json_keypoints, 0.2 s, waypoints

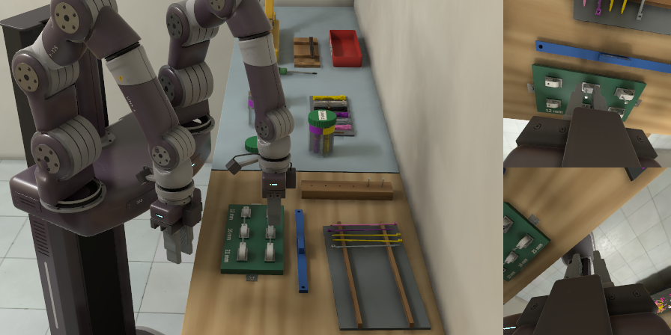R 306 -167 117, 0 0 -100, 0 -100 0, 24. L 349 110 58, 2 -1 -100, 50 -87 2, 20. Base. Camera 1016 -1020 920, -47 73 -49, 84 54 0
{"right": {"points": [305.8, -167.9, 237.3, 306.3, -145.1, 117.4, 306.3, -189.6, 117.2]}, "left": {"points": [347.0, 111.6, 177.5, 359.3, 92.8, 57.9, 339.5, 127.3, 57.1]}, "base": [0.0, 0.0, 0.000]}

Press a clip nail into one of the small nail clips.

{"right": {"points": [306.8, -166.7, 237.3, 306.7, -144.5, 117.3, 306.8, -188.9, 117.3]}, "left": {"points": [346.9, 110.8, 187.7, 359.4, 92.1, 68.2, 339.6, 126.6, 67.3]}, "base": [-0.1, -0.2, 0.000]}
